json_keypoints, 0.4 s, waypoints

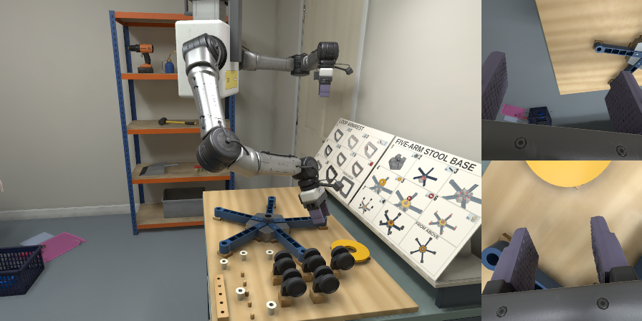R 470 -296 934, 40 -15 -90, -35 -94 0, 52. L 470 130 1311, 0 0 -100, 0 -100 0, 94. Base. Camera 383 -1243 1406, -19 94 -29, 98 20 1
{"right": {"points": [422.4, -278.1, 1042.8, 482.8, -262.9, 934.1, 457.6, -330.0, 934.4]}, "left": {"points": [469.7, 129.9, 1431.5, 469.8, 73.0, 1311.5, 469.8, 187.0, 1311.5]}, "base": [0.0, 0.0, 0.000]}

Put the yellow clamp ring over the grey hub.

{"right": {"points": [504.2, -304.3, 996.5, 582.7, -281.2, 901.7, 570.7, -351.9, 901.7]}, "left": {"points": [469.7, 130.2, 1431.6, 469.8, 73.3, 1311.6, 469.8, 187.3, 1311.6]}}
